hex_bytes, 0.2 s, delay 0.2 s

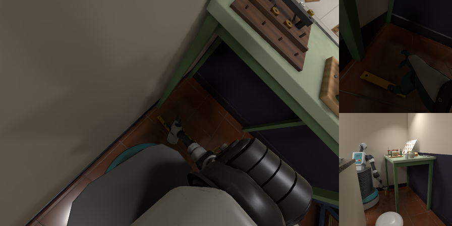R 279 916 179, -21 95 24, 75 -1 67, 90, tips 15 14 124, 27 143 97, 4 96 125, -17 145 97, -38 124 85. Base. Head -36 49. Camera 1007, 28 92 28, 96 -29 0

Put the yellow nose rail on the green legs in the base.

78C7D481382E6FF7F70F9800800800800800800800800800800800800800800800800800800800800
